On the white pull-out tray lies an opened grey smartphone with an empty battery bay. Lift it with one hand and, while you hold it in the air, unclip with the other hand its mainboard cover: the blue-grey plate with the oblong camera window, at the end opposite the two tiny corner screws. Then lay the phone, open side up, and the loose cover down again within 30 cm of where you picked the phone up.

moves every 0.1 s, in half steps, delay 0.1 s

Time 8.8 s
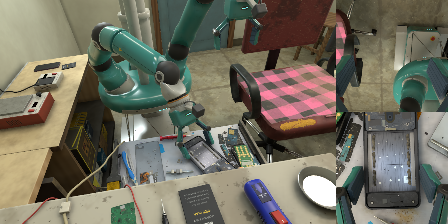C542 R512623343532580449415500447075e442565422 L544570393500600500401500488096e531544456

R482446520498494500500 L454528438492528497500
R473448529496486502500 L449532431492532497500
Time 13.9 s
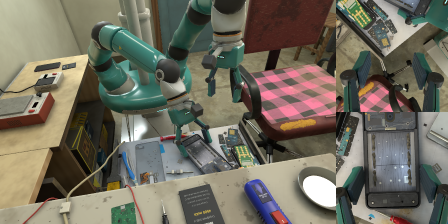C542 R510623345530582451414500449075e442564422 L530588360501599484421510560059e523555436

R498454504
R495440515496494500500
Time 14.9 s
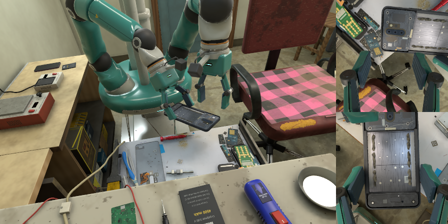C542 R501606369542577452436488424075e423543439 L522592358501599484421511561059e521554437

L480530504
R500498502 L490516505
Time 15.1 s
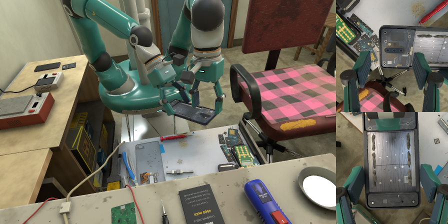C542 R500605371543577453439487422075e420541441 L518596358501599484421511560059e520553438

hold
hold
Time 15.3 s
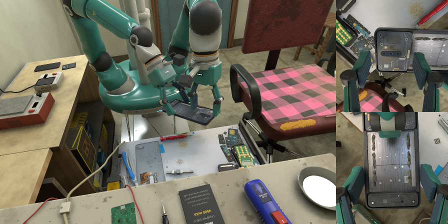C542 R500605371543577453439487422075e420541441 L518598359501599484421511561059e521552439

hold
L500508500500500502500
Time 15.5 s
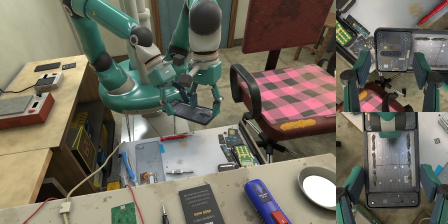C542 R500605371543577453439487422075e420541441 L518597359500599483421511561059e521552439

L500518498
L500518498
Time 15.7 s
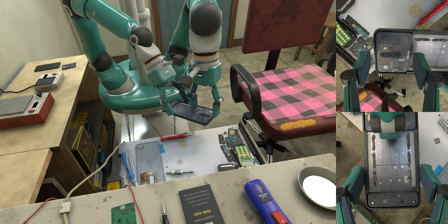C542 R500605371543577453438487422075e420541441 L518599359500599484421510561059e521552439

L500510498
L500504500
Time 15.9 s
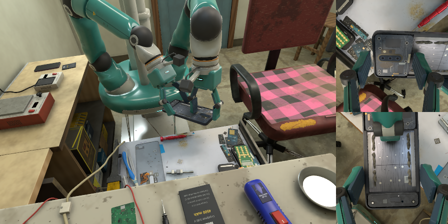C542 R500605371543577453438487422075e420541441 L518601358500599484421510561059e521552439

hold
hold
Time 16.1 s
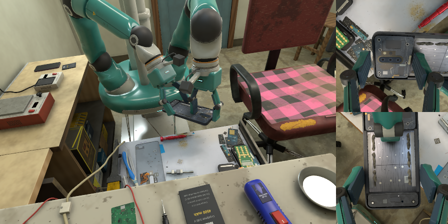C542 R500605371543577453438487422075e420541441 L518602358500599484421510561059e521552439

hold
L500498500500500500489
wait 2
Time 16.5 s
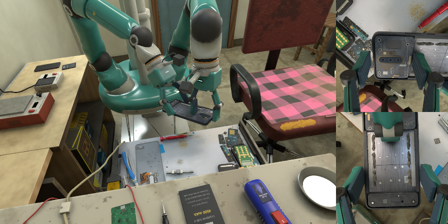C542 R500605371543577453438487422075e420541441 L518602358500599484421510561059e521552439

hold
L498498502
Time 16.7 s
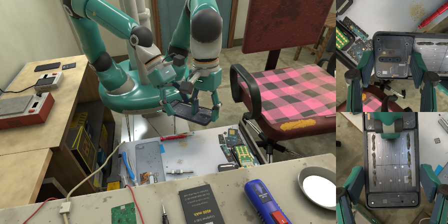C542 R500605371543577453438487422075e420541441 L518602358500599484421510561051e521552439

hold
L498496502502502502500
L500494502507502505500
